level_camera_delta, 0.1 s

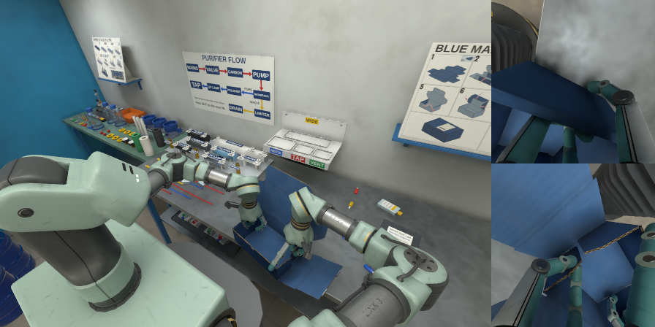R 116 721 434, -7 100 -5, -91 -4 42, 65, tips 0 -2 143, 93 54 132, -7 10 139. L -32 754 582, 0 100 8, -24 -7 97, 37, tips 0 34 149, -19 6 96, -17 -19 142. Base. Camera 784, -5 59 80, 100 8 0

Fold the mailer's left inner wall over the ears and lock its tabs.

R500506499500500500497t500509494i498498503m511486491 L502478499506502505501t500499500i500501499m500500500 B500500500
